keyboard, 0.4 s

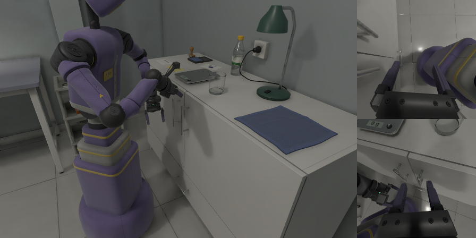R -13 397 914, 46 64 61, 79 1 -61, 40. L -119 579 982, 18 81 -56, -95 0 -31, 68. Camera 679, 0 50 87, 100 0 0

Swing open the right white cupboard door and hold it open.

R> a1 f36 w1 L> f36
